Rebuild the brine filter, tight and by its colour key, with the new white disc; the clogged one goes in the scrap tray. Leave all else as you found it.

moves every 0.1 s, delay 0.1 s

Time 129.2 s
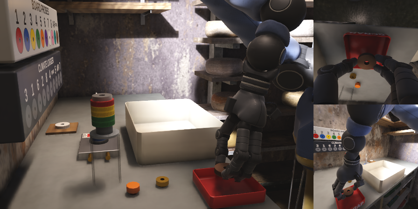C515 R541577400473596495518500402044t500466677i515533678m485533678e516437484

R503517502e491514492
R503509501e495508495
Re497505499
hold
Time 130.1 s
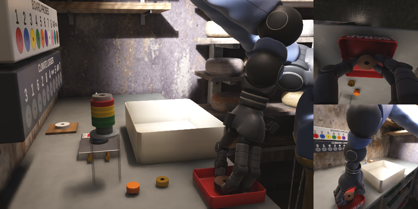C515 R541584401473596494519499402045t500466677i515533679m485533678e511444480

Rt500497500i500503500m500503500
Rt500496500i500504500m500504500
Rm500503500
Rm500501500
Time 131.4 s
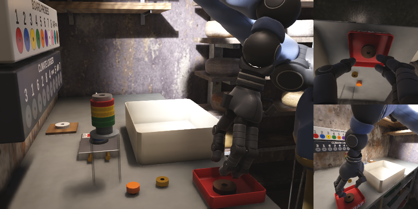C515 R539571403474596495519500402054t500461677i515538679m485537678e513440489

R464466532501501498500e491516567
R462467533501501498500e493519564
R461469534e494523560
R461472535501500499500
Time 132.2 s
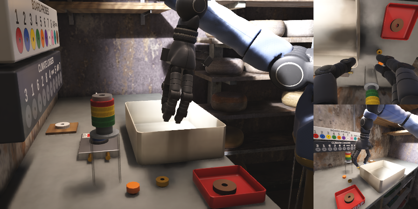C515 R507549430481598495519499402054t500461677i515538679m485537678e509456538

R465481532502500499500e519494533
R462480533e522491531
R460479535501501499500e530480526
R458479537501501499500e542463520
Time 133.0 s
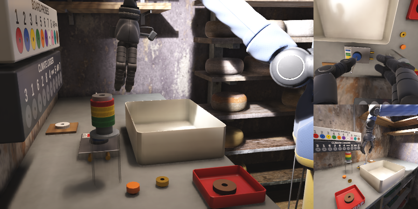C515 R473535459488599497519499402054t500461677i515538679m485537678e534438558

R452497541501500499500e505495499
R454498541e496503499
R454499541501501499500e493504496
R455502540501501499500
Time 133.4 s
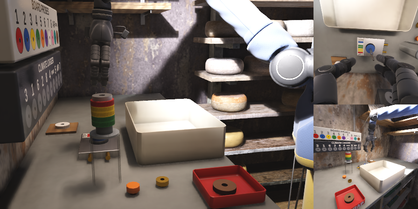C515 R453535476491600497519499402054t500461677i515538679m485537678e539435558

R456508539502500499500
R459520536502500499500
R463531533502501499500
R466539531502501499500
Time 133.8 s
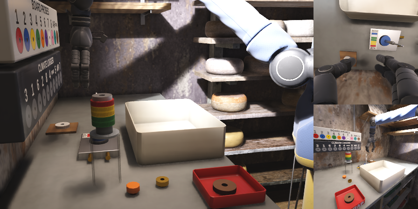C515 R435541492495600498518499402054t500461677i515538679m485537678e533438556

R467540530501500499500
R468541529501500499500
R468541529501500499500e473526490
R470538527502500499500
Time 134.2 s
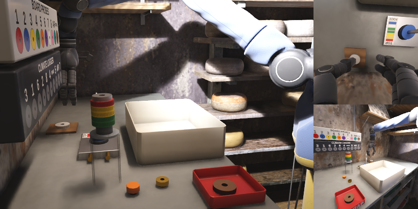C515 R421559504498600499518499402054t500461677i515538679m485537678e523448554

R473534524
R480524518501501500500
R488515513
R495505506
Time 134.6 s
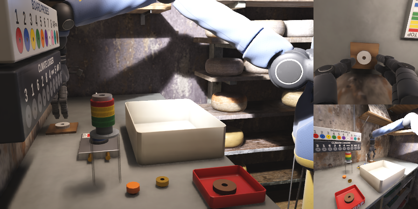C515 R410572513501600500517500402054t500461677i515538679m485537678e514456550

hold
R501498500
hold
hold
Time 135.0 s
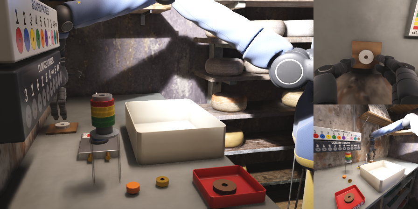C515 R410573514500600500517500402054t500461677i515538679m485537678e513458550

hold
R502503501t500494500i500505500m500506500
R502508501
R502515501
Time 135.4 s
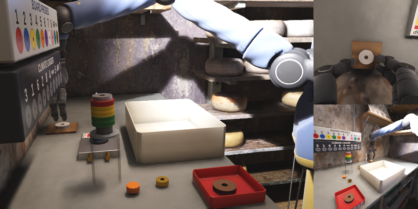C515 R410575514500600500517500402059t500458677i515540679m485539678e513458551

R502519501
R502517501
R501512501
R501504500
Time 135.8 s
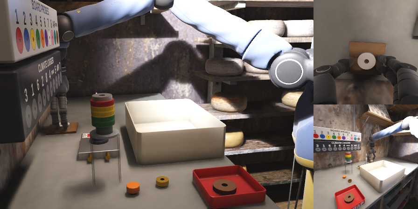C515 R410583514500600500517500402065t500455677i515543679m485543678e511462552

hold
Ri500501500
hold
Rt500505500i500496500m500496500
Ri500495500m500495500
Rt500506500m500495500
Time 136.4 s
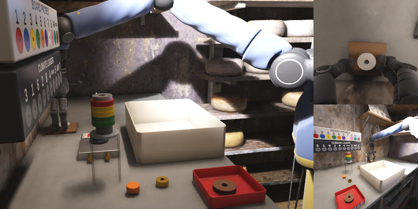C515 R409583514500600500517500402062t500457677i515542678m485542678e511463553

Rt500506500i500495500m500495500
Rt500506500i500495500m500495500
Rt500506500i500494500m500495500
Rt500506500i500494500m500495500
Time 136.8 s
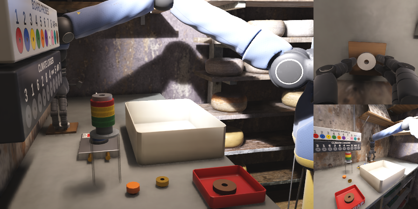C515 R409583514500600500517500402050t500464677i515537678m485536678e511463553

Rt500506500i500494500m500495500
Rt500502500i500499500m500499500
Rt500505498i500497499m500497499
Rt500509497i500494498m500494498
Rt500511497i500491498m500491498
R502498500t500510497
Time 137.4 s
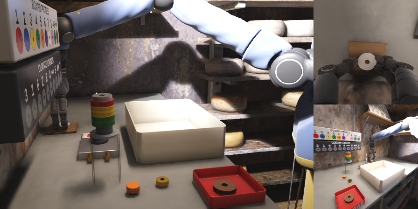C515 R409583514500600500517500402044t500468677i515534678m485534678e511463553

R502492500t500510497
R503485499
R509475492
R517469484
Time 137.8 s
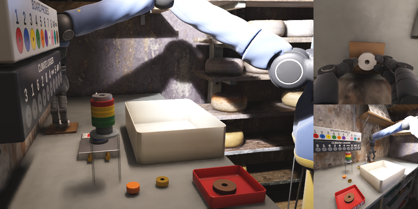C515 R410580514500600500517500402043t500468677i515534678m485534678e512462552

R524464476
R527463471
R529463468e511479492
R529463468
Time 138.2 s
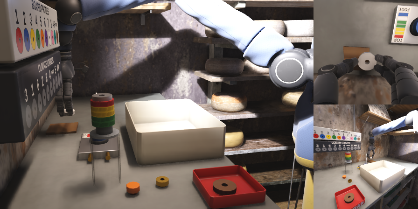C515 R420566503499600500517500402043t500468677i515534678m485534678e517453552

R529463469
R529463469
R529462469
R529462469
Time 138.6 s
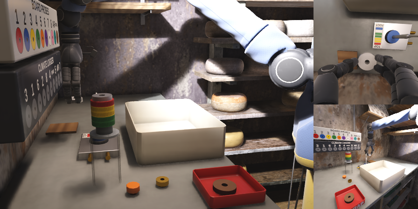C515 R431551490499600500517501402043t500468677i515534678m485534678e524444550

R527466471
R524471476
R517478483
R511485489
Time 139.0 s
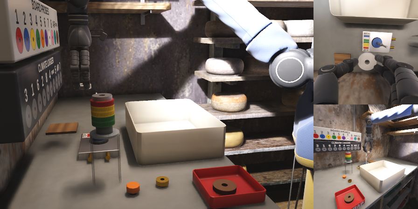C515 R441537478499600501517501402043t500468677i515534678m485534678e530436547

R506493495
R503497499
hold
hold
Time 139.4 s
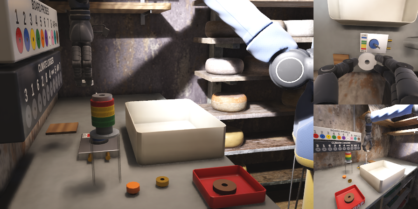C515 R443535476500600500517500402043t500468677i515534678m485534678e531434545

R507498496
R513498491
R519498486
R521498484
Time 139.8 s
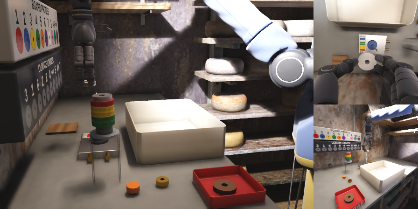C515 R446535474500600500517500402043t500468677i515534678m485534678e531434546

R520502485e499501500
R517505487
R511508493
R505510498
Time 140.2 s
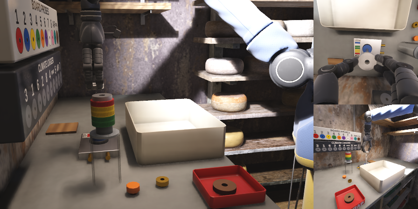C515 R453537468500600501517501402043t500468677i515534678m485534678e532434546

R501513500
R501515500
R501517500
R502517501
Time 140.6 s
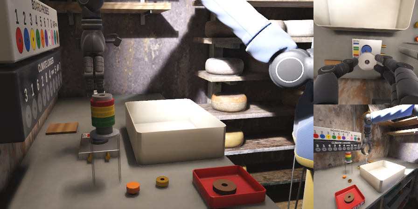C515 R454543467500600500517500402043t500468677i515534678m485534678e529437548

R502517501
R502517500
R502518500
R501518500
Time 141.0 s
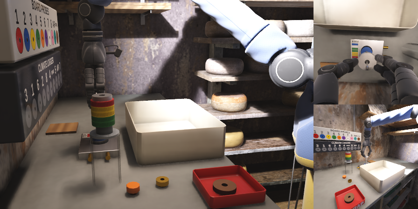C515 R454552467500600500517500402043t500468677i515534678m485534678e526441549

R501517500
R502517500
R502517501
R502518501
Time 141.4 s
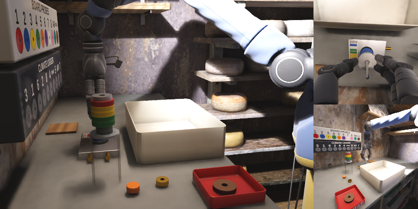C515 R454560467500600500517500402043t500468677i515534678m485534678e523445550

R501518500
R501517500
R501515500e493509500
R502513500
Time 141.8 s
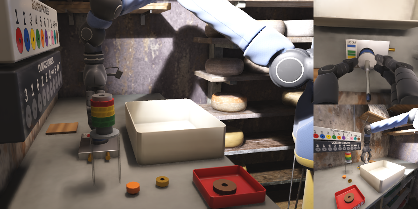C515 R454568467500600500517500402043t500468677i515534678m485534678e520450551

R502507500
hold
hold
hold
Rt500505499i500496499m500496499
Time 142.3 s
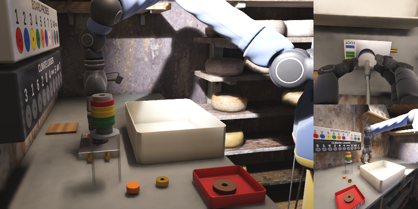C515 R454571467500600500517500402043t500468677i515534678m485534678e518451551

Rt500499500i500499500m500499500
Rt500498500i500502500m500502500
Rt500498500i500503500m500503500
Rt500497500i500504500m500504500
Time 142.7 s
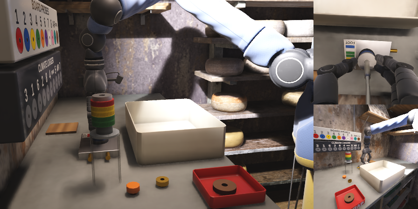C515 R454571467500600500517500402047t500465677i515535678m485535678e518451551

Rt500491500i500508500m500508500
Rt500489500i500508500m500508500
hold
hold
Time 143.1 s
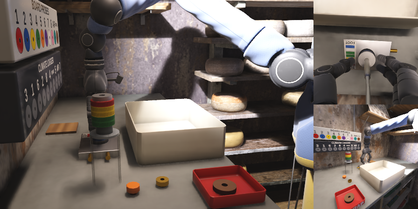C515 R454571467500600500517500402063t500457677i515542678m485542678e518451551

hold
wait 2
R502494501
R502488501
R501476500
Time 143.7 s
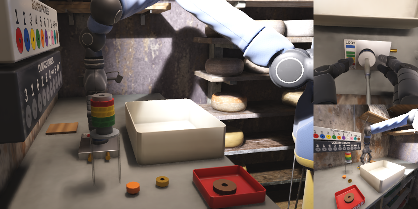C515 R454570468500600500517500402067t500454677i515544678m485544678e519451551

R501462500
R502450500
R502444500
R502445499
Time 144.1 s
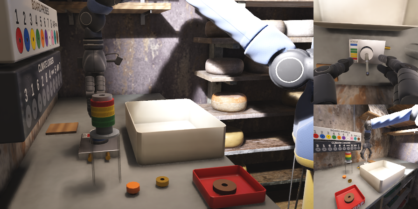C515 R454554467500600500517500402067t500454677i515544678m485544678e524444551

R502450498e517475486
R504460491500500501500
R508471478500500503500
R512479465499500505500
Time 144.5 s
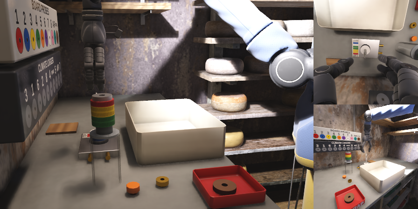C515 R455535465499600500517500402067t500454677i515544678m485544678e532434546

R515482454499500507500
R517482449498500508500
R519483446498500508500
R519486446498500508500
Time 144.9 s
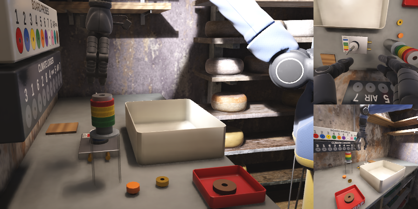C515 R460528445489599499517501402067t500454677i515544678m485544678e533429538

R519492445498499508500e491499474
R518496447497499508500e484506477
R516498452497500507500e487504476
R513498462498500505500
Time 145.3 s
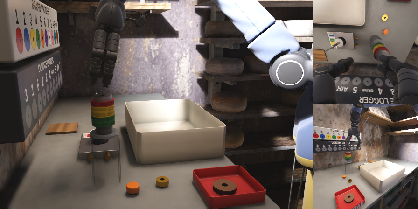C515 R467525422477597497518501402068t500454677i515544678m485544678e531426527

R510498473498500504500
R507498485
R503498495
hold
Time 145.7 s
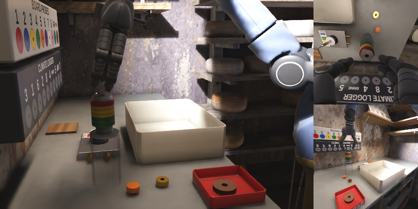C515 R470525412473596496517500402068t500454677i515544678m485544678e531425519

hold
hold
R502506501
R502516501
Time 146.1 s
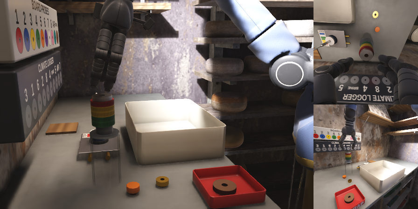C515 R470525411473596495517500402068t500454677i515544678m485544678e531425519

R501527501e475524503
R501533501e469530504
R500537501e474526502
R501534500e481519499
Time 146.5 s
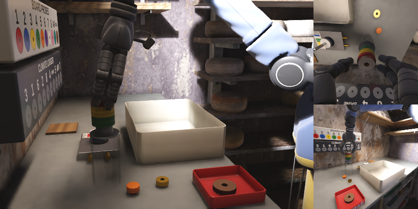C515 R469538412473596495517500402068t500454677i515544678m485544678e523432520

R503527500
R503519500
R502510501
hold
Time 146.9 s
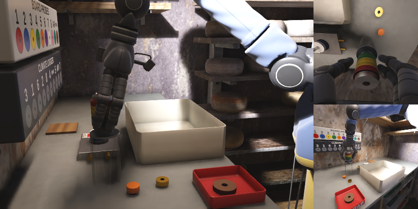C515 R470549412473596495517500402068t500454677i515544678m485544678e517438519

hold
hold
Rt500505500i500495500m500495500
hold
Rt500505500i500495500m500495500
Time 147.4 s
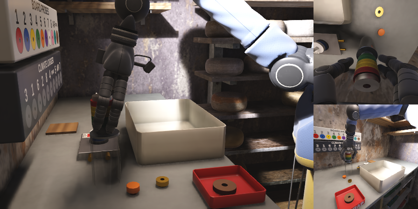C515 R469549412473596495517500402066t500455677i515544678m485544678e517438519

Rt500505500i500495500m500495500
Rt500505500i500495500m500495500
Rt500505500i500495500m500495500
Rt500506500i500495500m500495500
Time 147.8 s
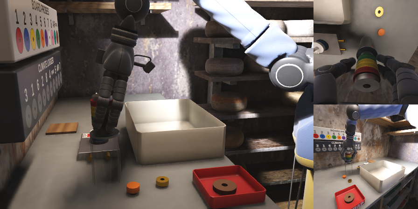C515 R469549412473596495517500402054t500461677i515537678m485538678e517438519

Rt500506500i500495500m500495500
Rt500506500i500495500m500495500
Rt500503499i500498499m500498499
Rt500507498i500495499m500495499
Rt500511497i500492498m500492498
R502495500t500513497i500490498m500490498
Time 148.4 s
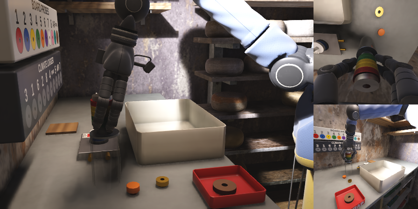C515 R469549412473596495517500402045t500466677i515533678m485534678e517438519

R502488500i500490498m500490498
R499482504
R496480512t500512496i500490497
R491481523
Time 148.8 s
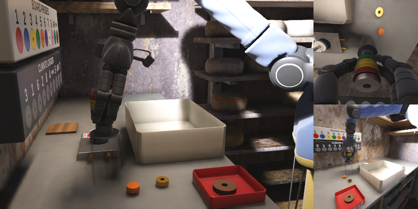C515 R469545413473596495517500402044t500467677i515533678m485533678e518437520

R484486533
R480490541
R479491543
R480490543e513498528
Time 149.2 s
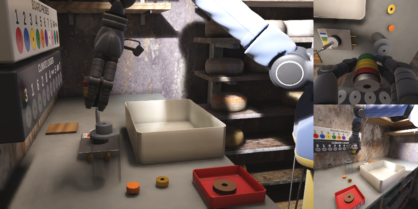C515 R461540428473596494518499402043t500467676i515533678m485533678e520439533

R480490543e517494525
R481489543e512501526
R481491540
R483493534
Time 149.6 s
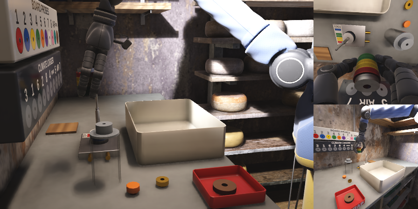C515 R453537445473596494518499402043t500467676i515533678m485533678e525440546

R489494523
R496495513
hold
hold
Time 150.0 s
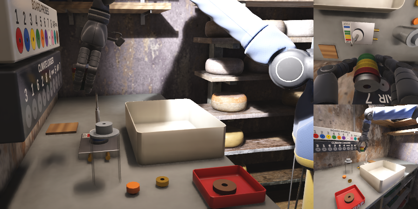C515 R448536454473596494518499402043t500467676i515533678m485533678e527442553

hold
hold
R504498506
R508498513e509495508
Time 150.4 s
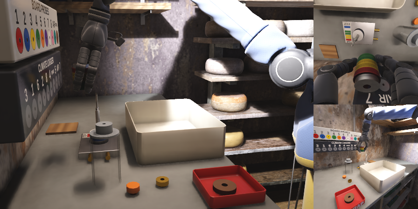C515 R448536454473596495517500402043t500467676i515533678m485533678e527442552

R511497520e518489512
R514497523e517493516
R513499523
R511503521
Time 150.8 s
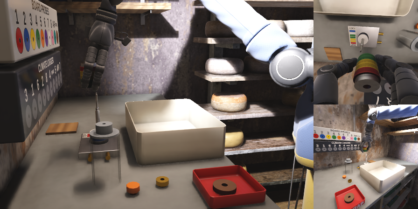C515 R452536463473596495518500402043t500467676i515533678m485533678e534438558

R507507513
R504510506
R502510501501500500500
R502510500
